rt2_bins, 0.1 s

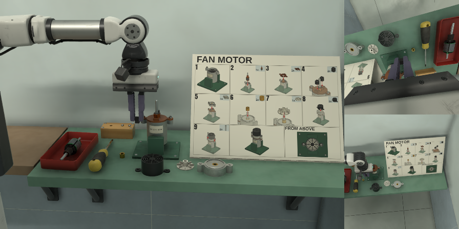R 629 -280 132, 0 0 -100, 1 100 0, 11. Camera -285 -422 472, 94 5 -34, 6 -100 0

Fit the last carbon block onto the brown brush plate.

0 138 118 132 128 128 128 236
